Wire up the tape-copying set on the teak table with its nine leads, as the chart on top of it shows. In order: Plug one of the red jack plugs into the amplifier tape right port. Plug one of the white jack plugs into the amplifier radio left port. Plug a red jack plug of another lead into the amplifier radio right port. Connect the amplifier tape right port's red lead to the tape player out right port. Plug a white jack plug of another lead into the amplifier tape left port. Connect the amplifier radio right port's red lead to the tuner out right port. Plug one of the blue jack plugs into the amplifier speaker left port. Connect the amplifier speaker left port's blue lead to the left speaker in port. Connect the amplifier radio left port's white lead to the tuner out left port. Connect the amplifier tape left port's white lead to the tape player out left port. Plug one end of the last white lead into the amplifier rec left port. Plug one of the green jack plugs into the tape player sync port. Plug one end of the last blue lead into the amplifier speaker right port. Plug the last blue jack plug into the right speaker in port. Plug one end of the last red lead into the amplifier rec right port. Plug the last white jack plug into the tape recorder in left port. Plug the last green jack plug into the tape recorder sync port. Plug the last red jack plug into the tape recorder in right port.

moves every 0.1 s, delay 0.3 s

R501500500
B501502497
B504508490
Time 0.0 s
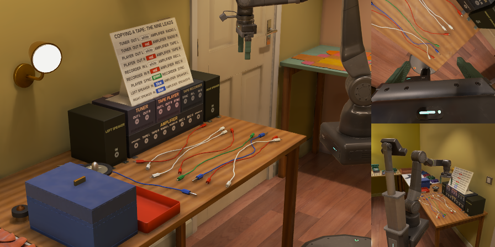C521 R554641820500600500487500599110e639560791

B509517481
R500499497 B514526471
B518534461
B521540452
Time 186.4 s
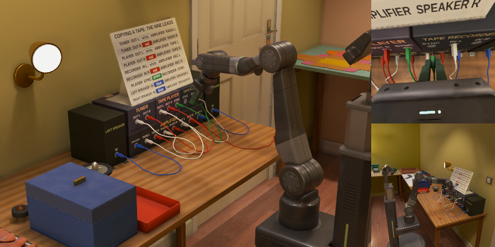C521 R503696837460586531560500580011e575623743

R488499509502500503500
R488499509503501504500
R485499511504501504500
R486499511504500504500
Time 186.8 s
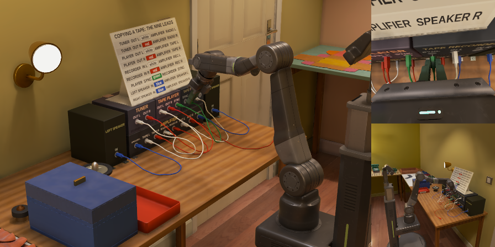C521 R500697839459586531560500580011e573625746

hold
hold
R491499507503500503500
R494499504502500502500
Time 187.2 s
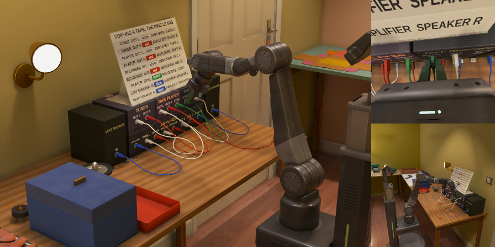C521 R498697840459585531561500579011e571625747

R497499502501500501500
R499499500501500501510
R500499500501500501500
hold
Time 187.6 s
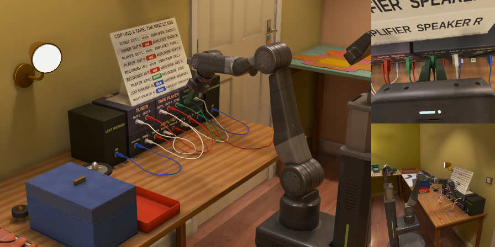C521 R498697840459586531561500579011e571625747

hold
hold
hold
R501497499500500500500
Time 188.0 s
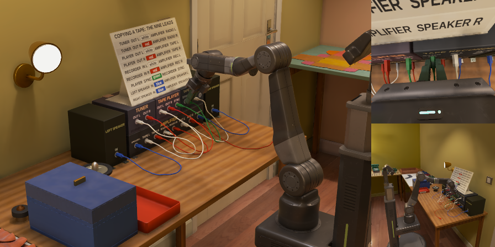C521 R498697840459586531561500579021e572625746

R505490496
R512483493500502500500
R527482489500508500500
R541488487500513500500
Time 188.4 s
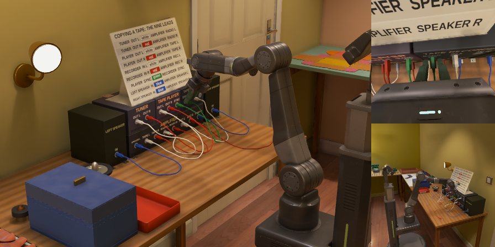C521 R498696840459586531561500579021e572625746

R549497486500515500500
R552505487500517499500
R552512489500518499500
R552516490500518499500
